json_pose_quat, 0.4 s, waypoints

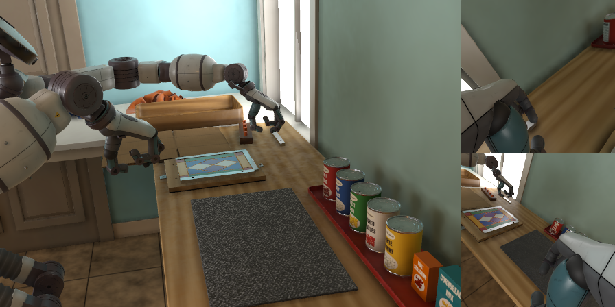R 479 -441 221, -4 17 -98, 96 28 1, 18, tips 24 31 134, 25 86 135, 9 54 92. L 994 160 57, -8 -17 -98, -90 43 0, 13, tips 24 -35 133, 26 -82 135, 9 -55 93. Camera 448 -1509 641, 22 91 -35, 97 -26 -6
{"right": {"position": [0.479, -0.441, 0.221], "rotation": [0.067, -0.599, -0.796, -0.056], "gripper": 0.018, "thumb": [0.024, 0.031, 0.134], "index": [0.025, 0.086, 0.135], "middle": [0.009, 0.054, 0.092]}, "left": {"position": [0.994, 0.160, 0.057], "rotation": [0.080, 0.531, -0.842, 0.052], "gripper": 0.013, "thumb": [0.024, -0.035, 0.133], "index": [0.026, -0.082, 0.135], "middle": [0.009, -0.055, 0.093]}}

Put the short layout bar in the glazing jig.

{"right": {"gripper": 0.019, "middle": [0.009, 0.054, 0.093]}, "left": {"position": [1.058, 0.225, 0.029], "rotation": [0.062, 0.652, -0.754, 0.062], "thumb": [0.024, -0.034, 0.133], "middle": [0.009, -0.055, 0.092]}}
